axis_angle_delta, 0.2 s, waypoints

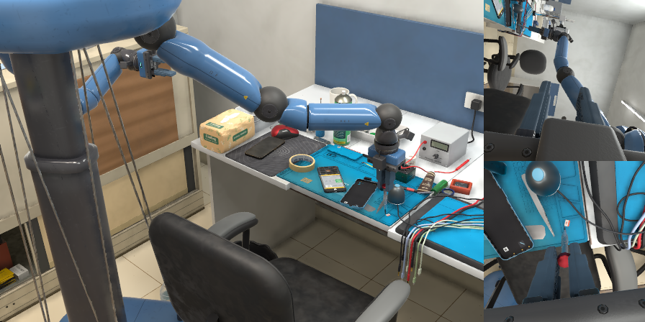R 174 -831 866, 7 -5 -100, -56 -83 0, 16. L 473 -113 1097, -35 -94 -1, -1 0 100, 35. Base. Camera -1325 -737 1774, 85 19 -49, 19 -98 -4

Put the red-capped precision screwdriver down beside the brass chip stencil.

right position: -0.2 0.2 0.2; rotation: -0.42 -0.37 -0.83 1.8; gripper: 1.0
left position: 0.0 0.0 0.0
base: 0.0 0.0 0.0
